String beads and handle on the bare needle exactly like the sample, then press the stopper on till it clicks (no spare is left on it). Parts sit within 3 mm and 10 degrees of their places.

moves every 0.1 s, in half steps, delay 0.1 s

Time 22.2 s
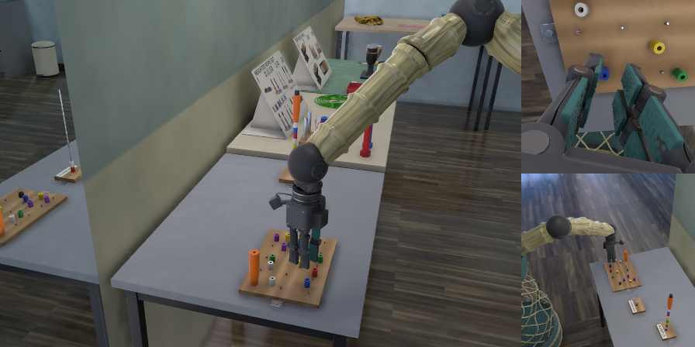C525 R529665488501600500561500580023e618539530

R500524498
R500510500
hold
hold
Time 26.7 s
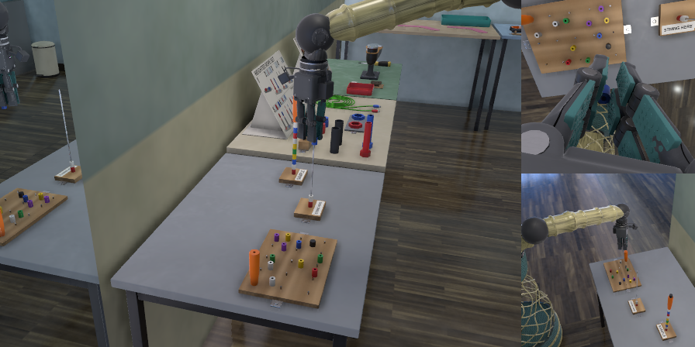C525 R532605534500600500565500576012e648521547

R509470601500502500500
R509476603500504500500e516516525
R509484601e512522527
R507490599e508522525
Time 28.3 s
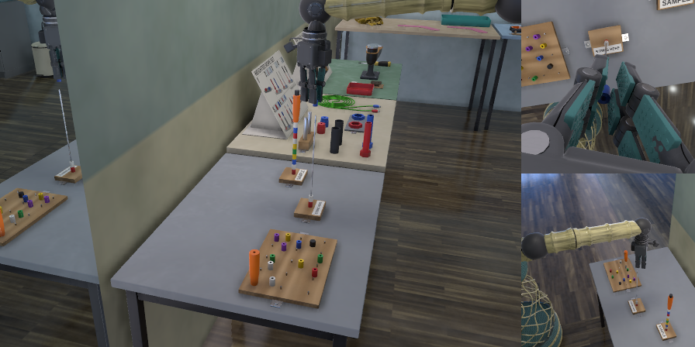C525 R537599584500600500567500574012e654531560

R505516494
R502522496
R500524498
R500524498
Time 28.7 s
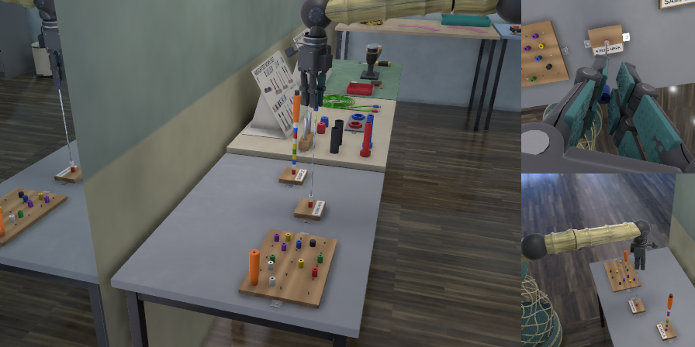C525 R537603583500600500567500574012e655531561

R502520500
R502522500e499512510
R500524500500500500510e499514510
R498524500
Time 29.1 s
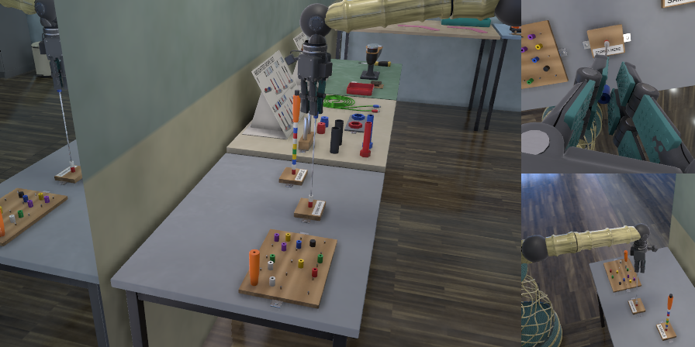C525 R537607583500600500567500574012e655533562

R498518498
R500508496
hold
hold
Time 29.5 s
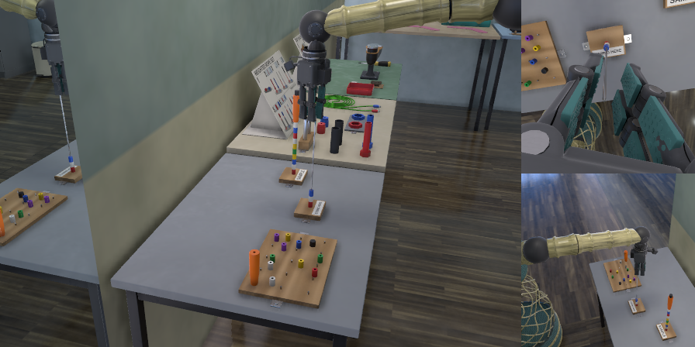C525 R537611583500600500567500574023e654534563

R500500500
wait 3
R500486498500500500508
R500470496
R496454476
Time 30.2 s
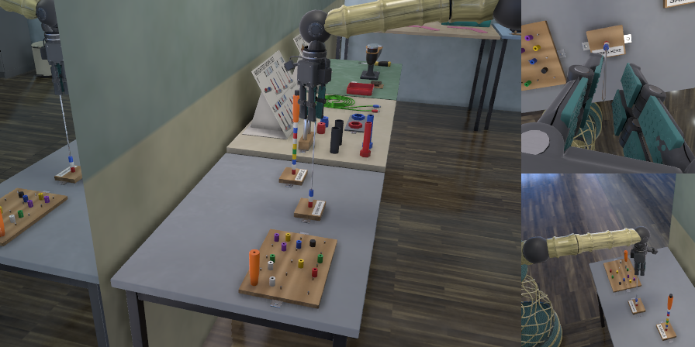C525 R537611583500600500567500574023e655534562

R492448451
R487466423e496474478
R487494400500502500500e490478477
R483516394e484480475
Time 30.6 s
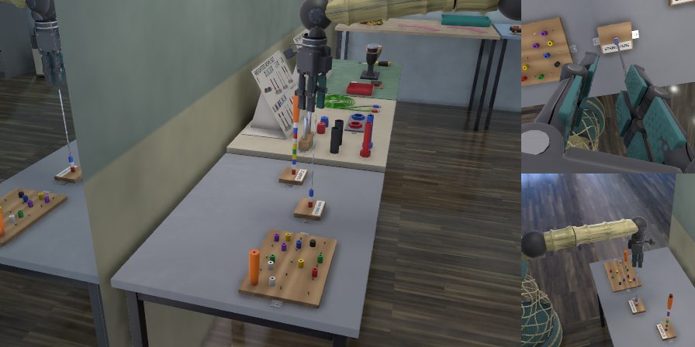C525 R536601573500600500567500574031e654528558

R483526396500504500500e480484472
R485538400e476492476
R486548402e472496475
R486556408498502500500e470500477
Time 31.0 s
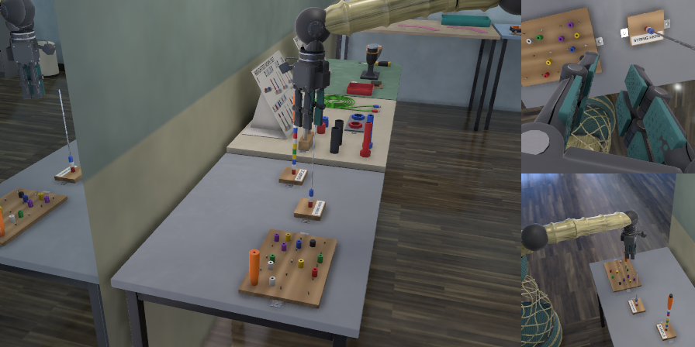C525 R532607550500600501569499572031e650525552

R486564410498504500500e466506477
R487570419e464510479
R489574425500502500500e462514479
R490580429500504500500e460518478
